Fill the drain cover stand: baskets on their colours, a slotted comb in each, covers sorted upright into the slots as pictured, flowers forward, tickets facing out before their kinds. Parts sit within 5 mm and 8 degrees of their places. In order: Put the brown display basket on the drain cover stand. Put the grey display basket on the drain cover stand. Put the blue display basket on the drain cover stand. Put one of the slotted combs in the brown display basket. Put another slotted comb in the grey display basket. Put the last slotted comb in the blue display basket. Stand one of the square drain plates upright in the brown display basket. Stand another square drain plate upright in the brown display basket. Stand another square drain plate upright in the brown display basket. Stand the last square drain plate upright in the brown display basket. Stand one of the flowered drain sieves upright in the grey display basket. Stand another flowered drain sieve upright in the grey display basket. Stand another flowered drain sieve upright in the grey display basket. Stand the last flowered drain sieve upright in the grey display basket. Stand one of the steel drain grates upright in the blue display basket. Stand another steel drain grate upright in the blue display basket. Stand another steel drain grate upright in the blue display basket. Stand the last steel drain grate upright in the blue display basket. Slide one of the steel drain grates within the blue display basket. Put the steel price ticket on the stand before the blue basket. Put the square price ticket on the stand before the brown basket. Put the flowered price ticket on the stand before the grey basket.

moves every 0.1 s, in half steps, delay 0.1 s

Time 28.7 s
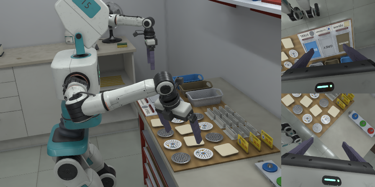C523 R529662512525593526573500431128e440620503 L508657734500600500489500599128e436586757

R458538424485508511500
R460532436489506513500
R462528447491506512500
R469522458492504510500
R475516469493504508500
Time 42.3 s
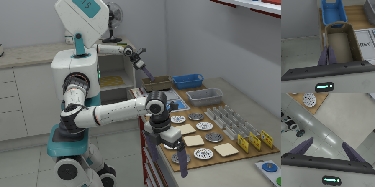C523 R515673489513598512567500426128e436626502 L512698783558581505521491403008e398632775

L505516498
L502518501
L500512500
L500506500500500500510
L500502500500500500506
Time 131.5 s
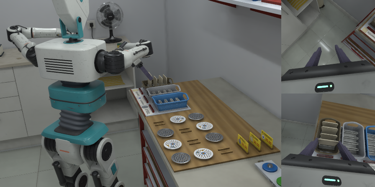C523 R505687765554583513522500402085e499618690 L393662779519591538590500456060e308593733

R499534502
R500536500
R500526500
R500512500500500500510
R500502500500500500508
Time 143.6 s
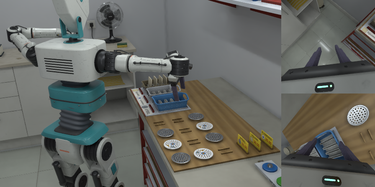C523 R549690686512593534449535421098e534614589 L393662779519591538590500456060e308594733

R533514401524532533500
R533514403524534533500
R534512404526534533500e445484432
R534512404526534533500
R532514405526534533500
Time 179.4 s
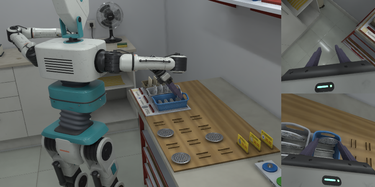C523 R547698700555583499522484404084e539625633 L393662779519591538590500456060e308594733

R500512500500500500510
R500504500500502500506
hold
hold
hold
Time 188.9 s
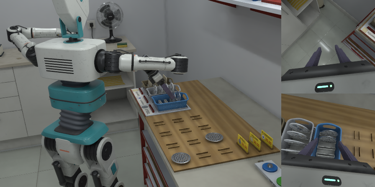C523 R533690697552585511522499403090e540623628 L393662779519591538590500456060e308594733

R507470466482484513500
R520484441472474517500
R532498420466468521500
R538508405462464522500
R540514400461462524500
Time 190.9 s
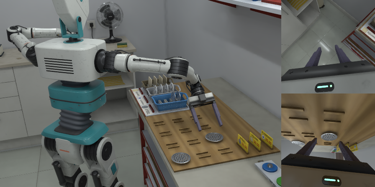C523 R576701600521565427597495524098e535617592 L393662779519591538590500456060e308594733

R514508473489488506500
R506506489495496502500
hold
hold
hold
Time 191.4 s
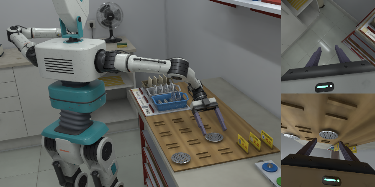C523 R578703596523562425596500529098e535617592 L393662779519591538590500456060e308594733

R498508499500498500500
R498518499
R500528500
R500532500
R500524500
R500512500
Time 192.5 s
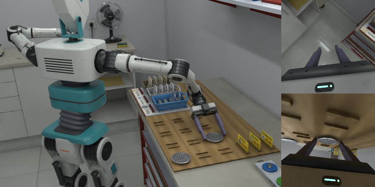C523 R578709596525561425595500531098e536619595 L393662779519591538590500456060e308594733

hold
hold
hold
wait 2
R500490500
R499482504503502499500
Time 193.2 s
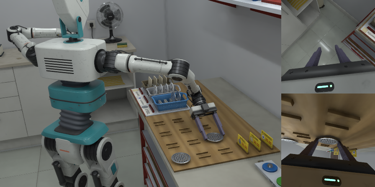C523 R578709596524562425595500531084e536619595 L393662779519591538590500456060e308594733

R490480520508508495500
R479482539514516490500
R468480563523524485500
R457478580531530482500
R452478593536534479500
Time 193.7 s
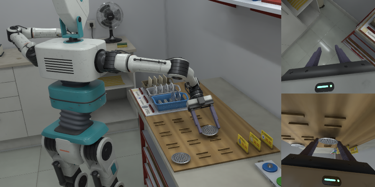C523 R571703609520572433598485513084e535617593 L393662779519591538590500456060e308594733

R450478599538536478500
R450478599538536478500
R450478599536534479500
R451478601536534479500
R453478602538536478500
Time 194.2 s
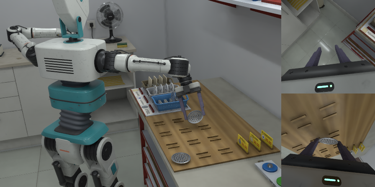C523 R557697635518588456591468473084e536616594 L393662779519591538590500456060e308594733

R455476601538536478500
R453476600538536478500
R453476600538536478500
R455474601538536478500
R455472601538536478500e514506548
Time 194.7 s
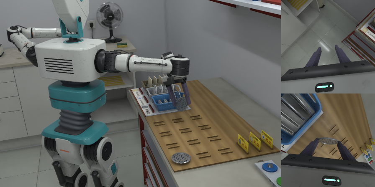C523 R544690663527595483568469434084e538618601 L393662779519591538590500456060e308594733

R456472599536536477500e515504561
R458474599538536478500e512512569
R459480598538536478500e509522578
R462496588538536478500e502528584
R466516577536534479500e499528581
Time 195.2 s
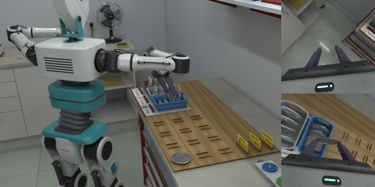C523 R532685689544590504536487408084e540622621 L393662779519591538590500456060e308593733

R478534552528526483500e495532558
R492540527519518488500
R499530508511510494500
R499514502
R497504501502500501500
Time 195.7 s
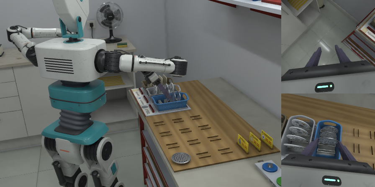C523 R529692696553584511521500402084e539628630 L393662779519591538590500456060e308594733

R500502500
hold
hold
hold
R500510500
R503524499501500498500
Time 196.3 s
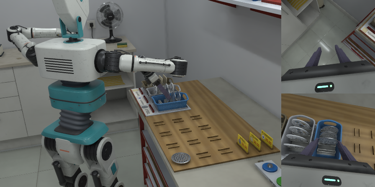C523 R529693696553584511521500402084e539628629 L393662779519591538590500456060e308594733

R503534499
R498534499
R497522501
R500512500500500500510
R500504500500500500506
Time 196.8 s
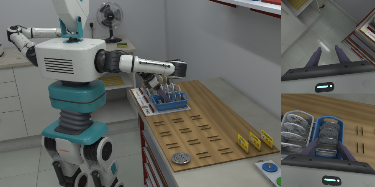C523 R529700696554584512521500402084e538631630 L393662779519591538590500456060e308594733

hold
hold
hold
hold
hold
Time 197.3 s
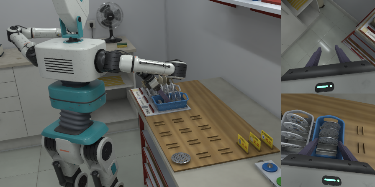C523 R529700696554584512521500402090e538631630 L393662779519591538590500456060e308594733

hold
R496488499
R488474498
R482462495
R481454495497500501508
R486450492497498503500
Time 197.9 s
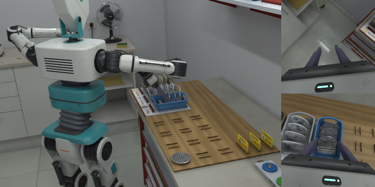C523 R526693695553584511521500402090e538629631 L393662779519591538590500456060e308594733

R495452485495496507500
R510470457490494515500
R522488425485490522500
R528502399481486527500
R529512385480484531500
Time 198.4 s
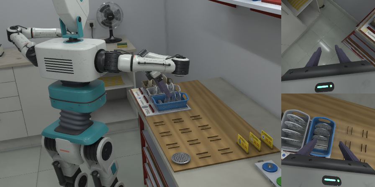C523 R529686680539592505530493405098e540621611 L393662779519591538590500456060e308594733

R525518379479484533500
R519516377478484530500
R514516375478484530500
R507516374477484532500e453468416
R505514374477484532500e452476428
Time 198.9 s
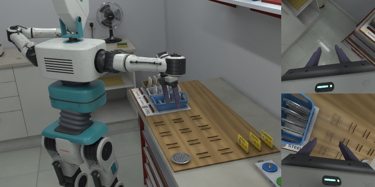C523 R534690647511599489547486413098e529609580 L393662779519591538590500456060e308594733

R502512372477484532500
R498512371477484532500
R497512373477484532500
R497512373478484530500e473482475
R495512372478484530500e479488481
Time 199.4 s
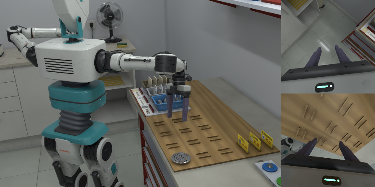C523 R534694612485594469563485424098e519603568 L393662779519591538590500456060e308594733

R493510371478482530500
R492508371477482532500
R491508372477484532500
R490510374478484530500e501494503
R491514377478482530500e508500507
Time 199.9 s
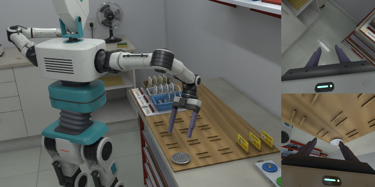C523 R533697577465578447577492437098e517599567 L393662779519591538590500456060e308594733

R493516384480484529500e519504518
R496522411483486523500e524510522
R498524439487490517500e526520523
R501518470492494510500
R499510491
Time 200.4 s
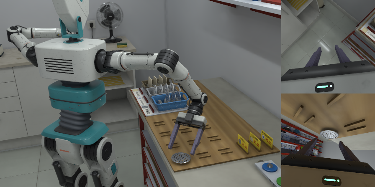C523 R532702555458561433584500446098e522602572 L393662779519591538590500456060e308594733

R500504500
hold
hold
R499508502
R499518504
R499528504500502500500
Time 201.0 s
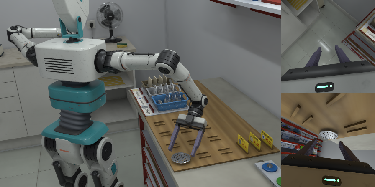C523 R531703555458561433585500447098e523603573 L393662779519591538590500456060e308594733

R499534502
R500526500
R500512500
hold
hold
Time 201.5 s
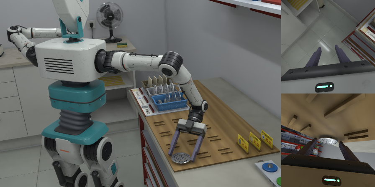C523 R531709556457561433584500446098e526606576 L393662779519591538590500456060e308594733

R500500500502500501474
hold
hold
hold
hold
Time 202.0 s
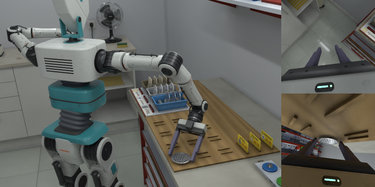C523 R531709556457562434584500446085e526606576 L393662779519591538590500456060e308594733

hold
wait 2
R501490503
R502480507501500498500
R500478528504502491500
R501482554508506484500
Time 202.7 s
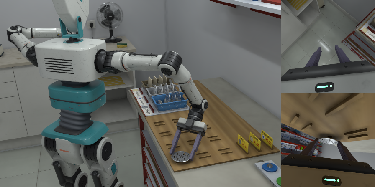C523 R532707557458563434584499446084e524603573 L393662779519591538590500456060e308594733

R503482589513510477500e479492477
R506482614515512472500
R505482626518514470500
R504480630518514468500
R504480630518514468500
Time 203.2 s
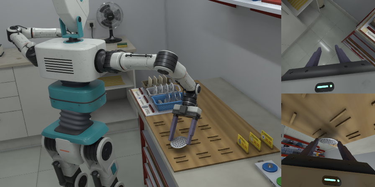C523 R532702585470580448577488437084e520602570 L393662779519591538590500456060e308594733

R502480629518514468500e509518505
R501480631519514467500e515522512
R501478631519512467500e523524524
R500478630518512468500
R498476630520514469500
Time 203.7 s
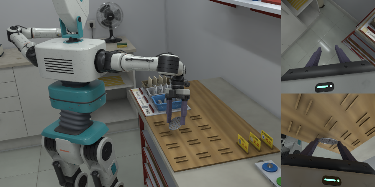C523 R532696621493594466563478426084e526608575 L393662779519591538590500456060e308594733

R494476628521514467500
R492476628519514467500
R489476629519514467500
R488476628519514467500
R484474627519512467500e538528626
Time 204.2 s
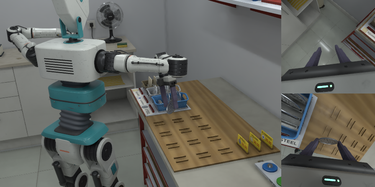C523 R529689656519597483545476414084e537617599 L393662779519591538590500456060e308594733

R478472624519512467500e526524640
R475472621518512468500
R469480610517512472500e498514640
R474498586516510474500e490494616
R481520561515508478500e485486589
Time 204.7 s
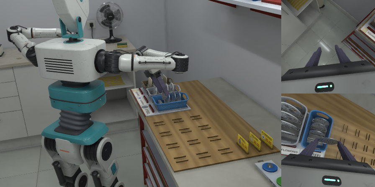C523 R522683688545589495528480406084e539621636 L393662779519591538590500456060e308594733

R490542537510506485500e489490558
R496552516508504490500e490492537
R499538504505502493500e495500518
R500516500e497502507
hold
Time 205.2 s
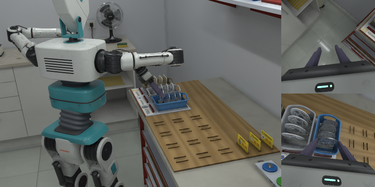C523 R520692694556583499522484404084e537619645 L393662779519591538590500456060e308594733

hold
hold
R500500500
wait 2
R500512500
R498524499
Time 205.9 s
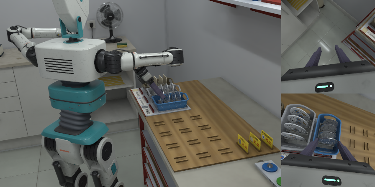C523 R520693694556583499522484404084e537620645 L393662779519591538590500456060e308594733

R498532499
R499532502
R500524500
R500512500503498499510
R500504500503498499506
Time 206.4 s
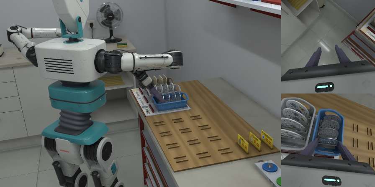C523 R520700694556583500522485404084e536623646 L393662779519591538590500456060e308594733

R500502500500500500500
hold
hold
hold
hold
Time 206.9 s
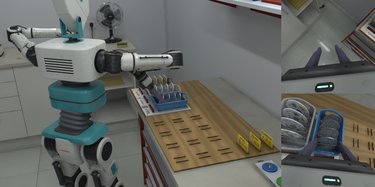C523 R520700694556583500522485404090e536623646 L393662779519591538590500456060e308594733

hold
R494488500
R487476501
R481464504
R481458504e499472515
R484462502499496502500e497462514
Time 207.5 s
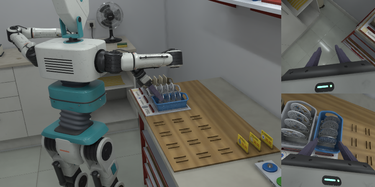C523 R517693695556583500523485404090e536620648 L393662779519591538590500456060e308594733

R493470502497492503500e502466501
R511478504493480508500
R528482506489466511500
R540482507485452516500
R548482508482442519500
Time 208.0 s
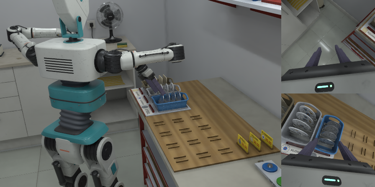C523 R521687696548588506547480414090e539612638 L393662779519591538590500456060e308594733

R552480509481440521500
R552480509481438521460
R553482507482436519460
R552484505482436519460
R550486504481438521500
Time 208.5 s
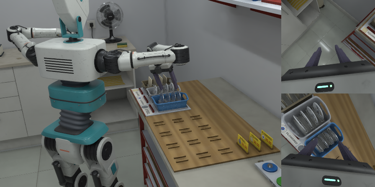C523 R535682698525596511589482458072e541610619 L393662779519591538590500456060e308594733

R548492503481438521460
R542502503482438519465
R536510501483440517500
R526520499486452514500
R513526499489464511500
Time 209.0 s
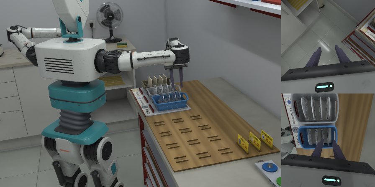C523 R546683699503600503599497512017e541610622 L393662779519591538590500456060e308594733

R504520500494480504500
R503510499497492501500
hold
hold
hold
hold
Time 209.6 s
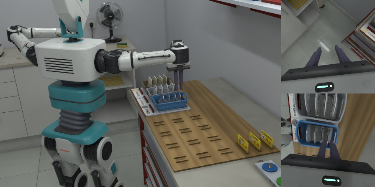C523 R546686699500600500598500521016e541611624 L393662779519591538590500456060e308594733

hold
R500508500
R500518500
R498526499
R498528499
R499520502
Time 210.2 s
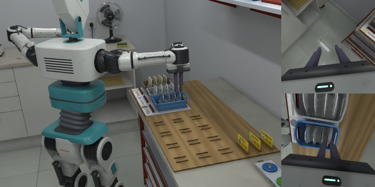C523 R546690699500600500598500521016e541612625 L393662779519591538590500456060e308594733

R500510500
hold
R500500500
hold
R500500500502500501484
R500500500
